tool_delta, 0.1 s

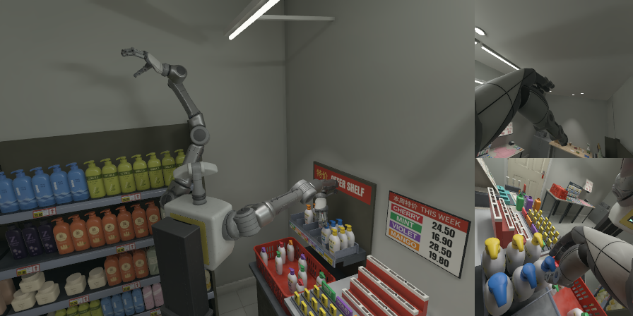R 482 783 1335, 13 98 -18, -51 -9 -86, 36, tips 14 24 134, 25 77 136, 6 76 135, -11 45 67. L -510 -188 1269, -98 17 -11, 6 77 64, 104, tips 9 10 133, 25 -112 135, 6 -113 135, -11 -113 131. Base. Camera 1855, -2 25 97, 100 7 0

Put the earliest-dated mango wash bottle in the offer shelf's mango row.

R501499473500501498499t500500500i500500500m500500500r500498504 L500500500500500500500 B500500500
